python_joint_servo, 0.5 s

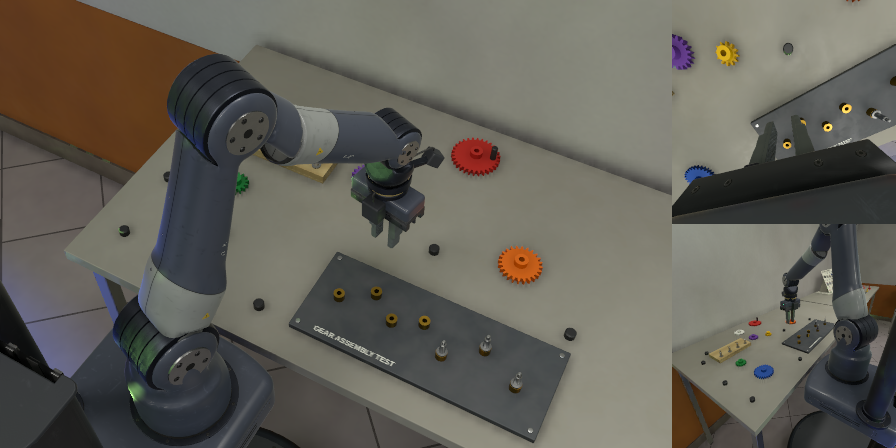R joints 22 26 98 0 55 -10, 431 -149 114, 1 -1 -100, -21 -98 1, 24. Torso joints 457. Base. Camera -330 -480 1177, 54 30 -78, 49 -87 0
arm.servo_j([0.380, 0.462, 1.704, -0.005, 0.963, -0.168])
arm.gripper.move(0.024)
torso.move(0.457)
base.move(0.000, 0.000, 0.000)

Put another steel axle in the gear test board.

arm.servo_j([0.108, 0.562, 1.558, -0.002, 1.010, 0.072])
